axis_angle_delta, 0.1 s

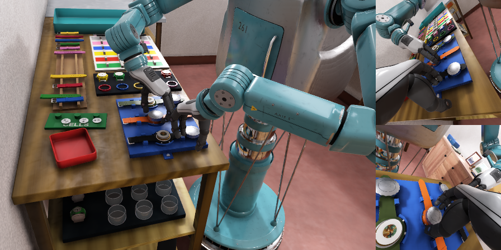R 416 -30 839, 0 0 -100, -45 89 0, 53, tips 16 13 125, 24 81 125, 6 80 125. L 402 129 857, 0 0 -100, -19 98 0, 50, tips 15 -14 125, 24 -79 125, 6 -79 126. Base. Camera 735 593 1297, -47 -67 -57, -86 51 11

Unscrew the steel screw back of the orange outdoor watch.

right position: 0.0 0.0 0.0; rotation: 0.00 0.00 -1.00 18.4; gripper: 5.3; thumb: 0.0 0.0 0.0; index: 0.0 0.1 0.0; middle: 0.0 0.0 0.0
left position: 0.0 0.0 0.0; gripper: 5.0; thumb: 0.0 0.0 0.0; index: 0.0 0.0 0.0; middle: 0.0 -0.1 0.0
base: 0.0 0.0 0.0
